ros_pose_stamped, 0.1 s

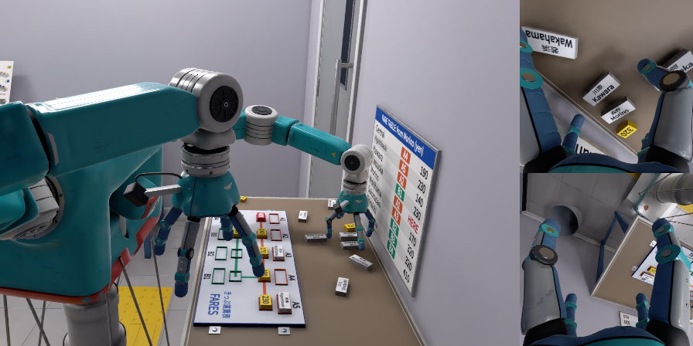R 368 -330 1118, 0 0 -100, 22 98 0, 126, tips 0 -73 123, 72 0 123, 0 72 123, -72 0 123. L 631 257 865, 0 0 -100, -97 -24 0, 96, tips 0 55 123, 96 0 108, 0 -55 123, -92 0 112. Base. Camera 480 -838 1435, -8 93 -35, 99 10 3
right_pose: {position: {x: 0.3676, y: -0.3305, z: 1.1182}, orientation: {x: 0.111, y: 0.994, z: -0.001, w: 0.002}}
right_gripper: {position: 0.1261}
right_thumb: {thumb_x: 0.0000, thumb_y: -0.0726, thumb_z: 0.1232}
right_index: {index_x: 0.0724, index_y: 0.0000, index_z: 0.1233}
right_middle: {middle_x: 0.0000, middle_y: 0.0724, middle_z: 0.1233}
right_ring: {ring_x: -0.0724, ring_y: 0.0000, ring_z: 0.1233}
left_pose: {position: {x: 0.6310, y: 0.2569, z: 0.8647}, orientation: {x: 0.787, y: -0.617, z: 0.001, w: 0.002}}
left_gripper: {position: 0.0960}
left_thumb: {thumb_x: 0.0000, thumb_y: 0.0548, thumb_z: 0.1234}
left_index: {index_x: 0.0963, index_y: 0.0000, index_z: 0.1083}
left_middle: {middle_x: 0.0000, middle_y: -0.0545, middle_z: 0.1233}
left_ring: {ring_x: -0.0917, ring_y: 0.0000, ring_z: 0.1125}
base: {forward: 0.0000, left: 0.0000, turn_left: 0.000}

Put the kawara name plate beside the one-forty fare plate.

right_pose: {position: {x: 0.3676, y: -0.3306, z: 1.1182}, orientation: {x: 0.111, y: 0.994, z: -0.001, w: 0.001}}
right_index: {index_x: 0.0723, index_y: 0.0000, index_z: 0.1233}
left_pose: {position: {x: 0.6317, y: 0.2547, z: 0.8650}, orientation: {x: 0.786, y: -0.618, z: 0.001, w: 0.002}}
left_gripper: {position: 0.0964}
left_thumb: {thumb_x: 0.0000, thumb_y: 0.0550, thumb_z: 0.1234}
left_index: {index_x: 0.0958, index_y: 0.0000, index_z: 0.1088}
left_middle: {middle_x: 0.0000, middle_y: -0.0549, middle_z: 0.1233}
left_ring: {ring_x: -0.0953, ring_y: 0.0000, ring_z: 0.1090}
base: {forward: -0.0002, left: 0.0000, turn_left: 0.000}
